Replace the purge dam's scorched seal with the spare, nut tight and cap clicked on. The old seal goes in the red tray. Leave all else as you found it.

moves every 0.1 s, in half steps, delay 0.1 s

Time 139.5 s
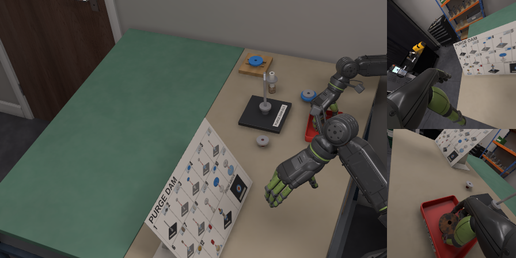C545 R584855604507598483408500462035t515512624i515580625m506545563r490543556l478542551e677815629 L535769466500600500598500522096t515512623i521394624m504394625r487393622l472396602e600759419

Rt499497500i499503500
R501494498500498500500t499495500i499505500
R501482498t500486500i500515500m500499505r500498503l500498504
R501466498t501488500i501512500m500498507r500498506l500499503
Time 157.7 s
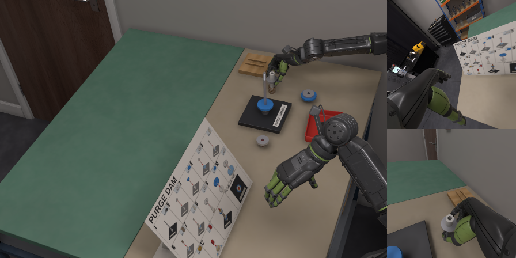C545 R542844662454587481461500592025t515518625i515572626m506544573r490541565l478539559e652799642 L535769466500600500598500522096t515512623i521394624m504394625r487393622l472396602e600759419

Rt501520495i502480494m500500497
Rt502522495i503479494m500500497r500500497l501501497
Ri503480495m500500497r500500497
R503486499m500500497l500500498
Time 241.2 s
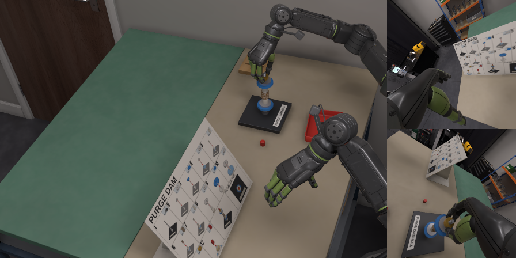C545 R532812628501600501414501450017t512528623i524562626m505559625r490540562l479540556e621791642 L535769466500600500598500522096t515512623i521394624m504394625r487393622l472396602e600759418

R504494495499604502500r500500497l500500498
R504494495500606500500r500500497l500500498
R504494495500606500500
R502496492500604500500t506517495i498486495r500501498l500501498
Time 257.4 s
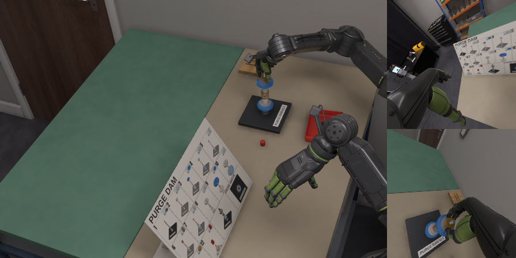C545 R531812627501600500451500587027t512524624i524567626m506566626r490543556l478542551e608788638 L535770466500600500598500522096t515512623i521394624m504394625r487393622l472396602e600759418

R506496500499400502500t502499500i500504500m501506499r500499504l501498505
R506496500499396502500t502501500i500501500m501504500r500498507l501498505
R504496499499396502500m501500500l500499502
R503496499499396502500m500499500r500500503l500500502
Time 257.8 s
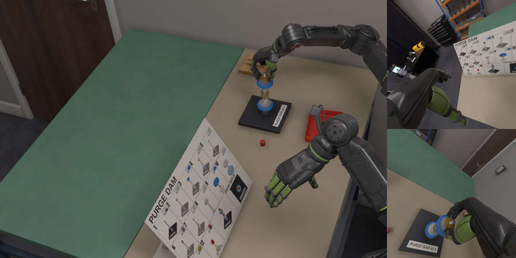C545 R532812628501600500407501538031t514524624i524570626m507570625r490540563l479539556e622791642 L535769466500600500598500522096t515512623i521394624m504394625r487393622l472396602e600759418

R501496498499396502500r500500502l500500502
R501496498499398502500r500500502
R502498501499398502500r500500502l500500502
R503498499499396502500
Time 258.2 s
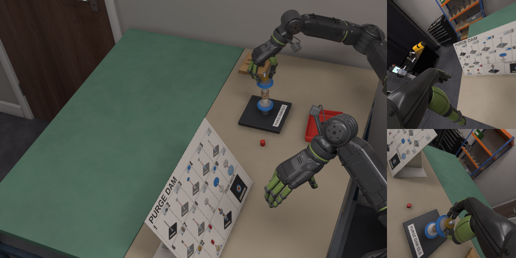C545 R532812628501600500407501463030t515524624i524569626m506570625r490540565l478539558e623791642 L535769466500600500598500522096t515512623i521394624m504394625r487393622l472396602e600759419

R503496499499396502500r500500501
R501496498499396502500
R501498496499394502500e408472467
R503498497500402500500
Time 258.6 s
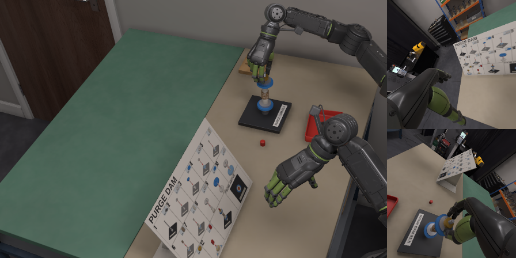C545 R532812628500600499460499408030t515524624i524569626m506570625r490540566l478539559e608788638 L535769466500600500598500522096t515512623i521394624m504394625r487393622l472396602e600759418

R503496497502440501500
R503498497502478501500
R506498500
hold
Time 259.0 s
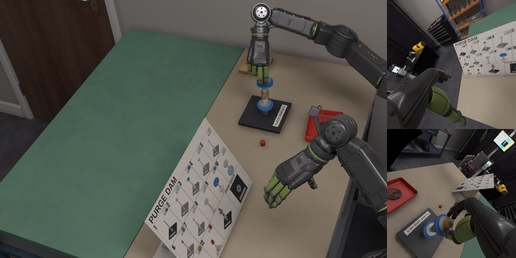C545 R532812628499600500486499401030t515524624i524569626m506570625r490540566l478539559e600785634 L535769466500600500598500522096t515512623i521394624m504394625r487393622l472396602e600759418

Rt500504500i500493499m500496500
hold
Rt500504500i500494500m500496500
R501498496500502500500t500499500i500501500m500495500
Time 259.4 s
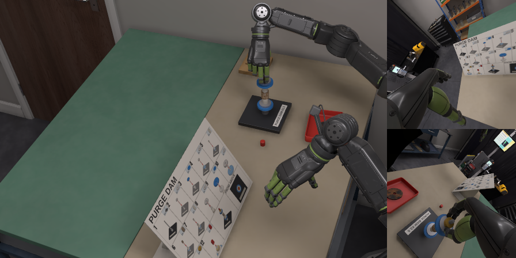C545 R532812628500600500486500401024t515526624i524564625m506566625r490540566l478539559e600785634 L535769466500600500598500522096t515512623i521394624m504394625r487393622l472396602e600759418

Ri500501500
R503498499500502500500m500495500
R503498499500508500500m500495500
R503498499500544500500t500501500m500500499
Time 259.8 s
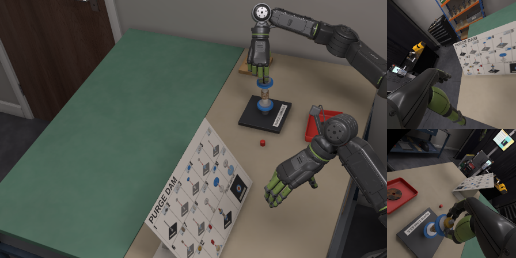C545 R532812627500600500479500402023t515525624i524565625m506560626r490540566l478539559e601786634 L535769466500600500598500522096t515512623i521394624m504394625r487393622l472396602e600759418

R504496499501582498500t501508498i499497499m500498498r500500499
R506494500500600500500t501513497i499494498m500497498r500500497l501500497
R507494498499604502500t502516496i499493498m500494498e586524527
R505494497499604502500t503516496i499492498m499492497r500500497
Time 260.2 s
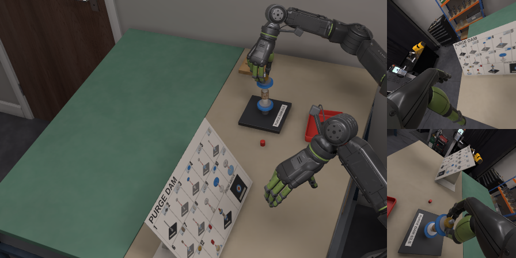C545 R532812628500600500425501433020t513528624i524564625m506561625r490540564l479539557e618790641 L535769466500600500598500522096t515512623i521394624m504394625r487393622l472396602e600759418

R503494497500606500500t504517495i499491497m499490496r500500497l501501498e550520509 Le499502504
R502494494500606500500t504519494i498490497m499489495l501501498
R502494494499604502500r500500497l500501498
R502494494500604500500t505519494l500500498
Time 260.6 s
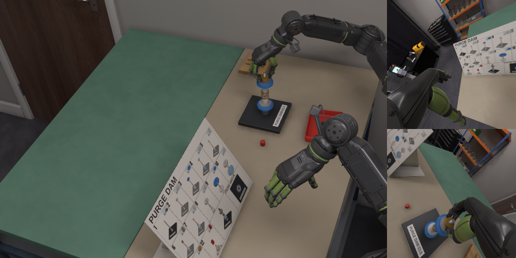C545 R532812628501600500400501505018t513528624i523563625m505561624r490540561l479540554e625793643 L535769466500600500598500522096t515512623i521394624m504394625r487393622l472396602e600759418

R502494494500604500500m500490496r500501497l500500498
R500494494502604501500
R500494494502604501500
R500496494500604500500i499491497r500501498l500501499
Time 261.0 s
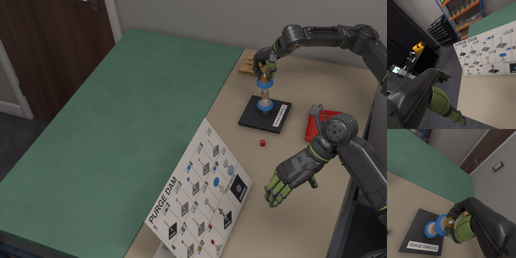C545 R533812628500600500432501573019t514528624i523563625m506561625r490541558l479540552e616790641 L535769466500600500598500522096t515512623i521394624m504394625r487393622l472396602e600759418

R500496494500598500500e421478471
R498494493503562499500
Rr499501499l500501499
hold
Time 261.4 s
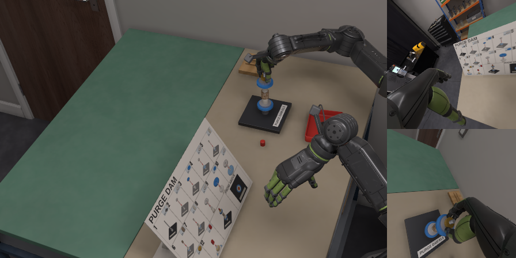C545 R533812628501600500473500596018t513529624i523563625m506561625r490542556l478542551e605787637 L535769466500600500598500522096t515512623i521394624m504394625r487393622l472396602e600759418

hold
Rt504514496i499493498m500492496
Rt501505499i500498499m500497499
Rt500499500i500501500m500501500
R497494495499490502500t500497500i500503500m500503500
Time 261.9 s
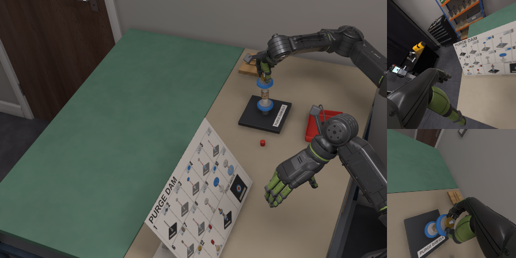C545 R532812628501600500472500596022t513527624i524564625m506563625r490543556l478542551e605787636 L535769466500600500598500522096t515512623i521394624m504394625r487393622l472396602e600759418

R499496496499456502500t501496500i500504500m500504500
R503496497500418500500i500503500
R504494499500400500500t500499500
R506494500499396502500e573522521
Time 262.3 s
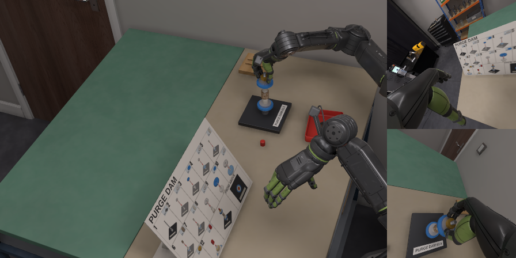C545 R532812627501600500423501563028t513524624i524567625m506566625r490543556l478542551e616789641 L535769466500600500598500522096t515512623i521394624m504394625r487393622l472396602e600759418

R504496499499396502500m500502500r500499502l500499502
R502496501499396502500t501500500i500501500m500503500r501497503l501498503
R500494500499396502500r500498506l501498506e522510503 Le500498500
R501496498499396502500m501501500r500499504l500499503
